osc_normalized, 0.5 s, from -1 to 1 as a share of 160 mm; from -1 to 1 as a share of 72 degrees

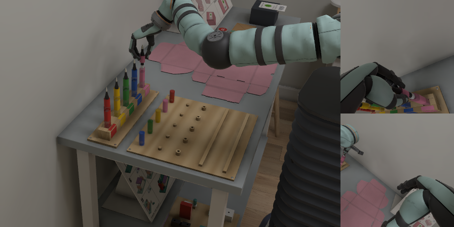R 419 -158 423, 0 0 -100, 100 0 0, 81, tips 13 -10 103, 18 89 104, 3 90 105. L 648 164 142, 0 0 -100, -79 -61 0, 10, tips 12 -26 105, 20 -49 105, 5 -50 105. Base. Camera -19 1213 765, 39 -73 -56, -87 -50 5

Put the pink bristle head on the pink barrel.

[-0.002, 0.001, 0.001, 0.000, 0.000, 0.000, -1.00, 0.000, 0.000, 0.000, 0.000, 0.000, 0.000, 0.000, 0.000, 0.000, 0.013, -0.001, -0.091, 0.000, 0.000, 0.000, 1.00, 0.000, 0.000, 0.000, 0.000, 0.000, 0.000, 0.000, 0.000, 0.000, 0.000, 0.000, 0.000]
